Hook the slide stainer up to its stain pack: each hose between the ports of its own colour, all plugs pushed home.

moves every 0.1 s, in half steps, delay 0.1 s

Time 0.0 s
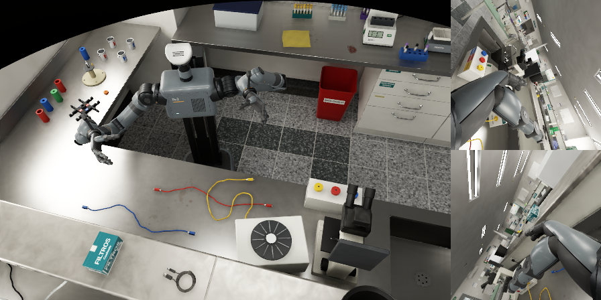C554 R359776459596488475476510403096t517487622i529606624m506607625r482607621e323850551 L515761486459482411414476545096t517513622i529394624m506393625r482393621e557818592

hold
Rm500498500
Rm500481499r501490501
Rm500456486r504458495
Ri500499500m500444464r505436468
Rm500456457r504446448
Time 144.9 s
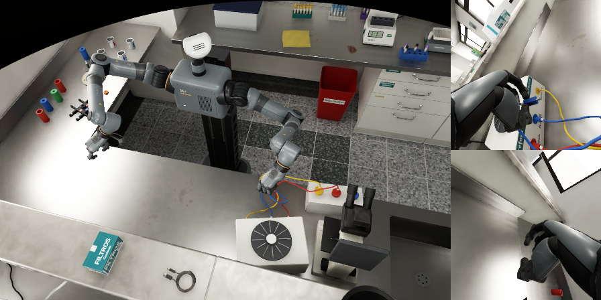C554 R331805473478595520420494440015t517524608i526568609m506544575r487540567e334746563 L532818421503598481584508554002t516468607i525443609m506455563r486457556e568812518

L607478502478514495500
L608480503478512495500
L606480504476510494500
L606482504474508495500
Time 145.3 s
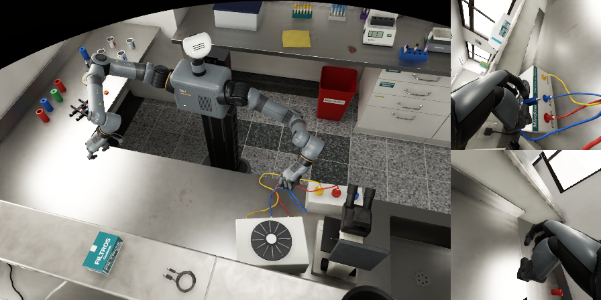C554 R331805473478595520420494440015t517524608i526568609m506544575r487540567e334746563 L556813421503594465589514544002t516468607i525443609m506455563r486457556e568815521

L608482504472506494500t504486493i499514490
L608484504472502494500t504485493i499515490
L608488504470500493500t505484492i499515489
L608492504469500491500
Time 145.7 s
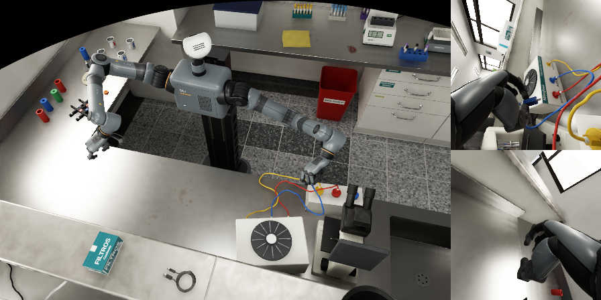C554 R331805473478595520420494440015t517524608i526568609m506544575r487540567e334746563 L579809422505584446591519537002t516468607i525443609m506455563r486457556e567816522

L608496504467496490500
L608498504467494490500
L603504505466492489500
L600508506466490487500e498500499
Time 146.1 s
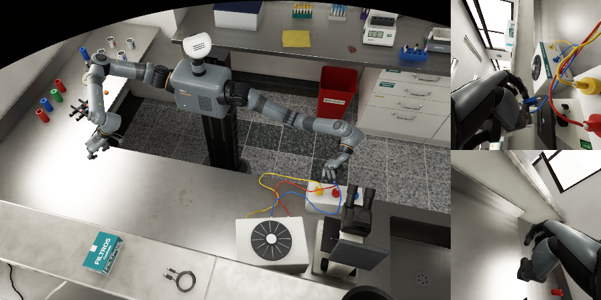C554 R331805473478595520420494440015t517524608i526568609m506544575r487540567e334746563 L603808422511568427591522534002t516468607i525443609m506455563r486457556e567816521

L594516505466486487500e499504502
L588522504467484485500
L581536506467484485500
L571550503469482486500
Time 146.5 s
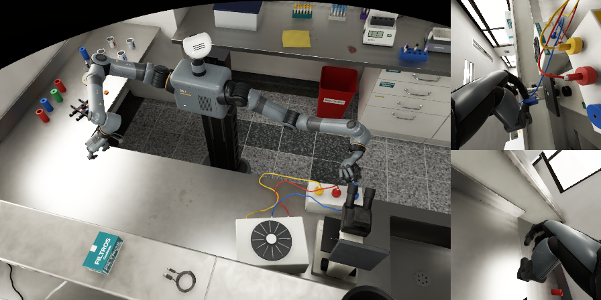C554 R331805473478595520420494440015t517524608i526568609m506544575r487540567e334746563 L623812423525546415590522538002t516468607i525443609m506455563r486457556e567816521

L551568503475484487500
L530576502483486490500
L510566502490492493500t504486493i499514490
L496548500495496498500t503490496i499510494
